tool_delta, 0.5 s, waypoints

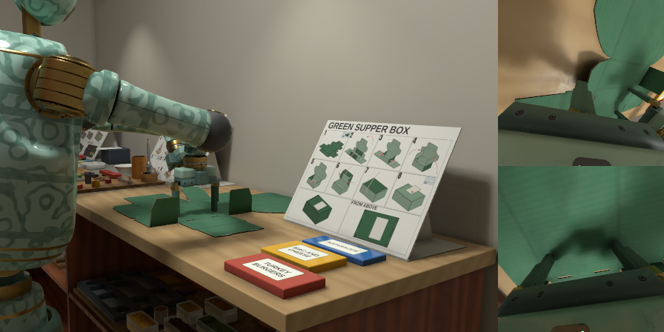R -148 312 1410, 0 100 0, 81 0 58, 109. L -203 287 1664, 27 88 -38, 51 -47 -72, 0. Base. Camera 327, 0 13 99, 100 0 0

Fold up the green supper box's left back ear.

R501499509500501500501 L500582518488500501501 B500500500
